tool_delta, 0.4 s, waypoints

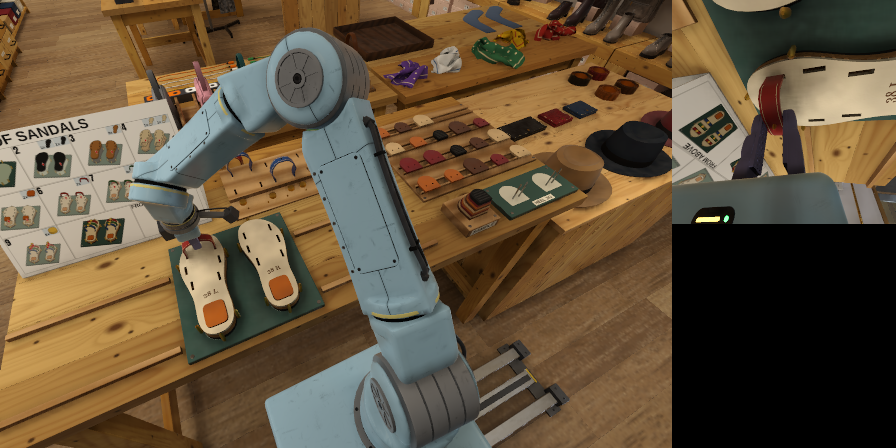R -302 558 415, -7 99 14, 43 15 -89, 18. Base. Camera 627, 0 77 64, 100 0 0

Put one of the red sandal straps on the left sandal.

R499503516500500500482 B500500500
